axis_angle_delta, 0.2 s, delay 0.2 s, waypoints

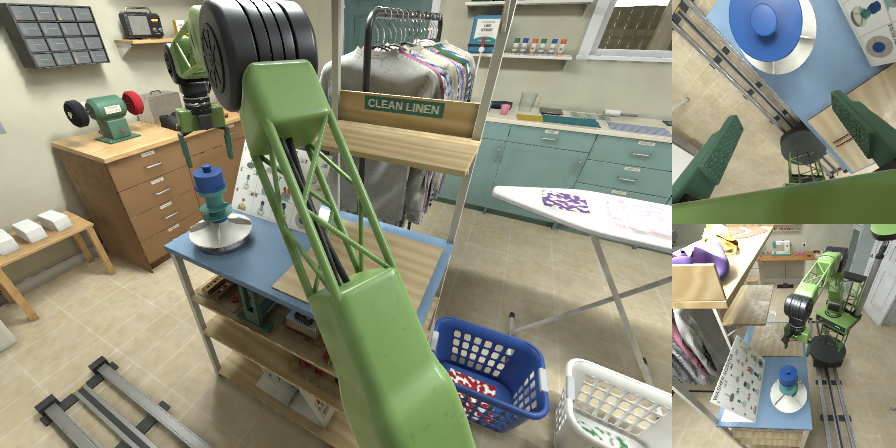R 931 266 346, 0 0 -100, 31 -95 0, 104. Base. Head -17 33. Camera 25 168 667, 80 -25 -55, -29 -96 0

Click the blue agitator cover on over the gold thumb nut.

position: -1.7 -0.4 0.3; rotation: -0.17 0.90 0.41 0.4
base: 0.0 0.0 0.0
head: -0.3 0.0
